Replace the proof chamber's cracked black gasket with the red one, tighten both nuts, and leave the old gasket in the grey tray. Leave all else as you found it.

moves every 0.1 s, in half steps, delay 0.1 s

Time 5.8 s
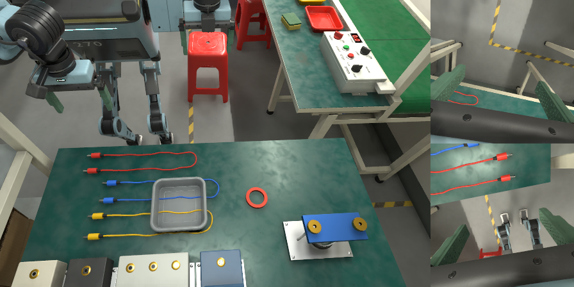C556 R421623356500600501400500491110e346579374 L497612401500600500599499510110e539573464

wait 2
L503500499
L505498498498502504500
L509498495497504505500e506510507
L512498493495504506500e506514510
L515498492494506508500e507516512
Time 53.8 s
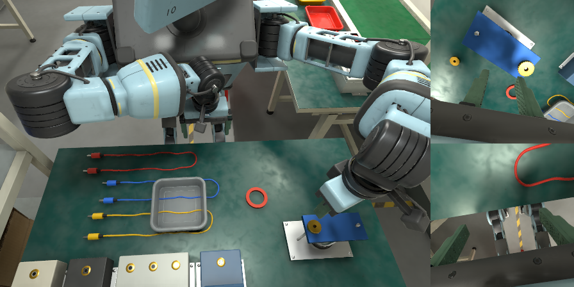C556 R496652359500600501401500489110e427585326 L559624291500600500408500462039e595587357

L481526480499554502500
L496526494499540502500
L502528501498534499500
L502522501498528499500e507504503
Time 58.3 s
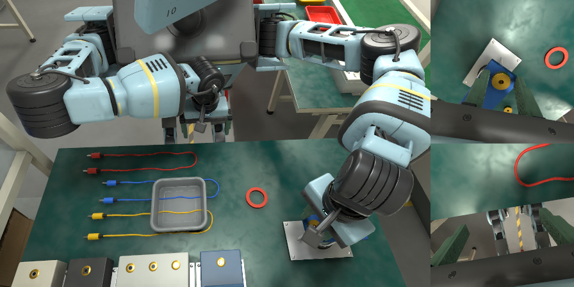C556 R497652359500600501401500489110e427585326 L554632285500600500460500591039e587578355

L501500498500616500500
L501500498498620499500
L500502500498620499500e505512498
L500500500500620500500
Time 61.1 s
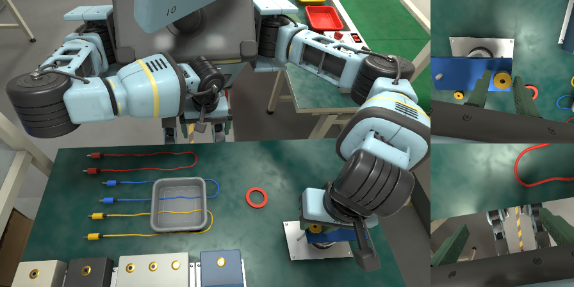C556 R497652359500600501401500489110e427585326 L554632285500600500401500514028e590592352

hold
L500500500499498502500
L500500500500464500500
L500500500500420500500e499490502
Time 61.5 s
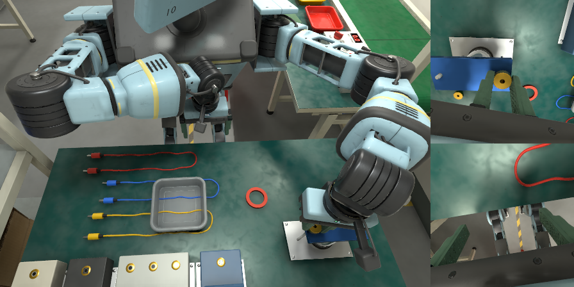C556 R496652359500600501401500489110e427585326 L554632285500600500401500510025e590592352

L500500500502392501500
L500500500502384501500
L500500500500382500500e502490505
L502500501500380500500
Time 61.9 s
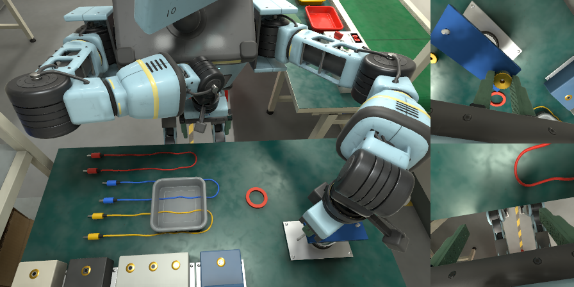C556 R496652359500600501401500489110e427585326 L554632285500600500423500436025e590591352

L502500501502380501500
L502500501502380501500e499492502
L502500501502380501500
L502500501503380499500e495484502
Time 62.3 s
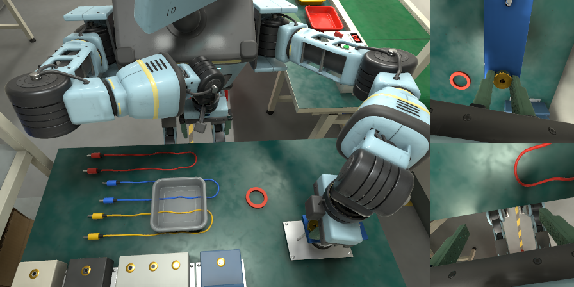C556 R496652359500600501401500489110e427585326 L554631285500600499502499400025e590589352

L501500503503380499500
L503500504502380501500
L503500504504380502500e497490501
L501500503504380502500
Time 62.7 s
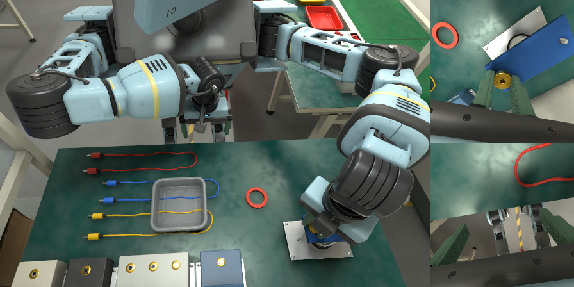C556 R496652359500600501401500489110e427585326 L554631285500600499580499440025e590587353

L500500504502380501500
L500500504502380501500e498486504
L500500504504380502500
L500500504504380502500
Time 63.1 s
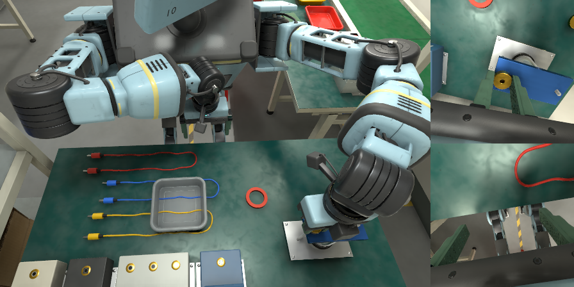C556 R497652359500600501401500489110e427585326 L554631285500600499597500525025e589584354

L498500504502382501500e496488503
L498500504502382501500
L498500504502382501500e496484505
L498500504502380501500
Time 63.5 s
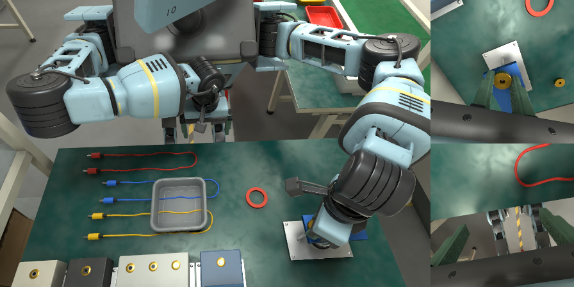C556 R497652359500600501401500489110e427585326 L554631285500600499541500591025e589582354

L498500504502380501500
L496500503502380501514e491484500
L496500503502412501500
L499500502502460501500
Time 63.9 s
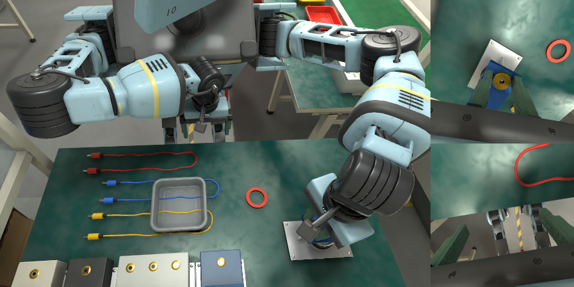C556 R497652359500600501401500489110e427585326 L554631285500600499457501590038e588579355

hold
hold
L500500500500532500500
L500500500498580499500e504508500
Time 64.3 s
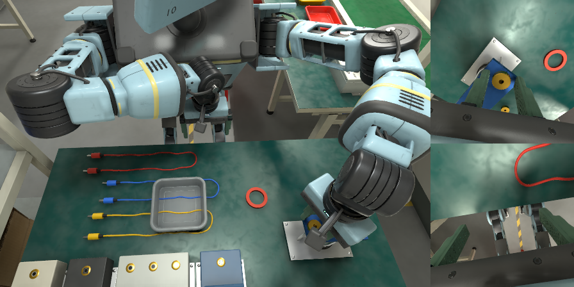C556 R497652359500600501401500489110e427585326 L554631285500600500451500587039e587578355

L500500500498610499500
L500498500500618500500e504512497
L500500500500620500500
L500500500498620499500e504510497
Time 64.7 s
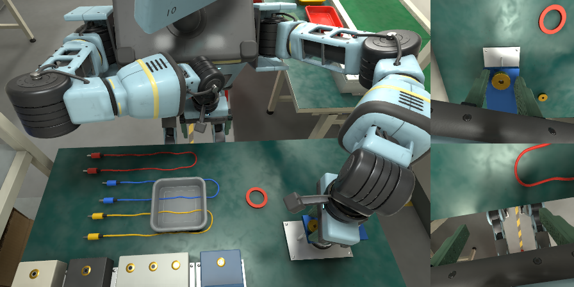C556 R497652359500600501401500489110e427585326 L554631285500600500529500596039e588581354

L500500500498620499500
L500500500500618500500
L500502500500620500500e502512496
L501500498500620500500
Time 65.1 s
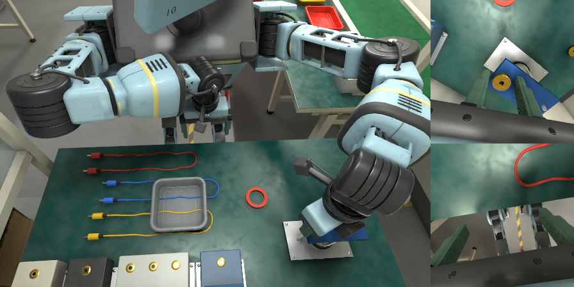C556 R496652359500600501401500489110e427585326 L554631285500600500593500538039e589584354

L500500500498620499500e502510496
L500500500498620499500
L500498500500620500500e501508498
L500500500500618500500
